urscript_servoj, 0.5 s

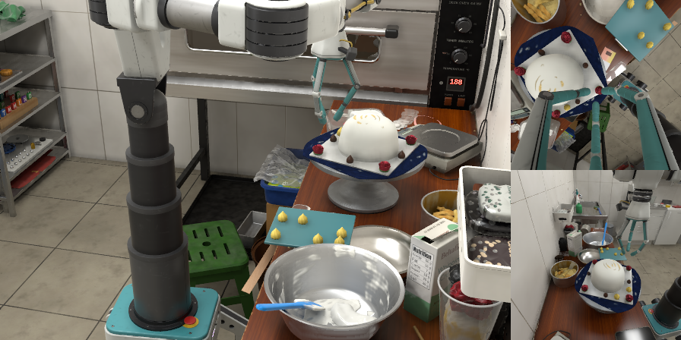R joints 91 34 -92 105 -90 88 67, 445 -44 1035, 0 1 -100, -100 -8 0, 26, tips 0 -19 199, 17 10 200, -17 9 200. Torso joints 447. Base. Camera 474 -1476 1628, -12 88 -46, 99 13 -1
servoj([1.5817, 0.5941, -1.6000, 1.8384, -1.5777, 1.5388, 1.1675])
rq_move(217)
set_thumb([0.000, -0.019, 0.199])
set_index([0.017, 0.010, 0.200])
set_middle([-0.017, 0.009, 0.200])
set_torso([0.447])
set_base([0.000, 0.000, 0.0000])

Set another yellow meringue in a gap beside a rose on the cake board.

servoj([1.5188, 0.9392, -1.6793, 1.9898, -1.6689, 1.4426, 0.9376])
rq_move(218)
set_index([0.017, 0.009, 0.200])
set_torso([0.446])
set_base([0.000, 0.000, -0.0001])
